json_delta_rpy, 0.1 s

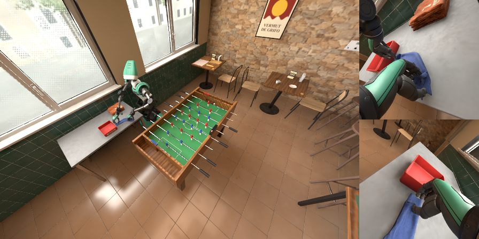R 604 176 48, 12 2 -99, 98 13 12, 26, tips 15 26 124, 21 67 125, 4 68 125, -12 68 121, -28 70 109. L 398 250 23, 0 -2 -100, -67 74 -1, 39, tips 15 -20 124, 21 -74 125, 4 -74 125, -12 -74 122, -27 -76 109. Base. Camera 635 1816 1436, -41 -53 -74, -74 67 -6

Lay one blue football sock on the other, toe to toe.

{"right": {"position": {"x": -1.7, "y": -0.4, "z": 11.6}, "rotation": {"roll": 0.3, "pitch": -1.1, "yaw": 0.2}, "grip": 0.28}, "left": {"position": {"x": 0.2, "y": 0.1, "z": 0.6}}}
